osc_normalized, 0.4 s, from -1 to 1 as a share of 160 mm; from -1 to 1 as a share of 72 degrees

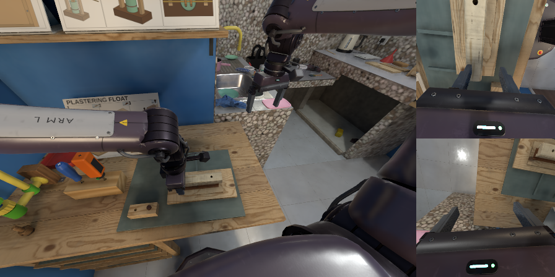R 484 -378 303, 0 0 -100, 0 100 0, 110. L 382 -21 128, 6 -2 -100, -97 25 -6, 54. Base. Camera 132 -30 587, 66 -24 -71, -34 -94 0

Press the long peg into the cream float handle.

[0.000, -0.002, -0.001, 0.000, 0.000, 0.000, -1.00, -0.052, 0.639, -0.027, 0.010, 0.037, 0.000, 0.00, 0.000, 0.000, 0.000]
